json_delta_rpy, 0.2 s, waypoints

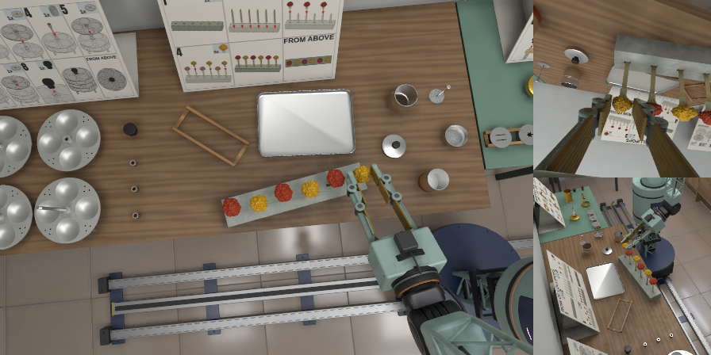R 556 -398 969, 14 -87 -47, 99 17 0, 44. Base. Camera 789 -314 1807, -1 -13 -99, -99 10 0

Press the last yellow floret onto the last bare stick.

{"arm": {"position": {"x": -1.0, "y": 5.1, "z": 8.5}}, "base": {"forward": 0.2, "left": 0.0, "turn_left": 0.0}}
